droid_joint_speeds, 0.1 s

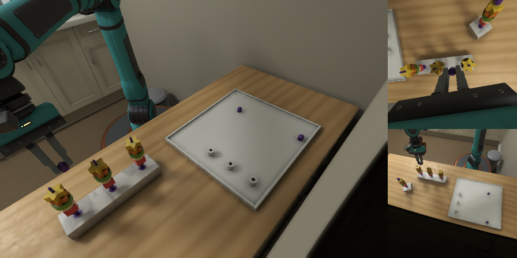R joints 42 0 95 16 74 124, 582 -380 203, 33 7 -94, 19 -98 0, 17. Camera 975 -306 540, -58 42 -70, 63 77 -6

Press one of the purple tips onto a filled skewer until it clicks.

[0.12, 0.17, -0.16, 0.02, 0.03, -0.12, 1.00]
